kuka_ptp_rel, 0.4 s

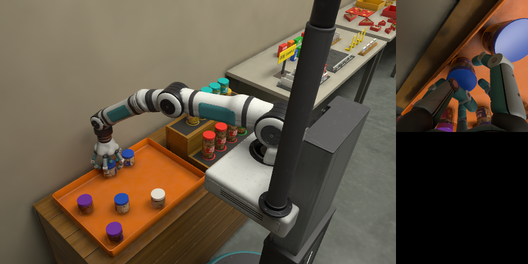R joints -14 87 39 0 54 -154, 747 169 66, 0 0 -100, -98 20 0, 63, tips 0 28 100, 42 -14 146, 27 36 147, -26 37 147, -42 -14 147. Torso joints 781. Base. Camera -273 795 1141, 50 -62 -61, -76 -65 4

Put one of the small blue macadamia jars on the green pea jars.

PTP_REL {A1 0.14, A2 0.65, A3 -0.93, A4 0.56, A5 0.44, A6 -0.46}
GRIP(63.2)
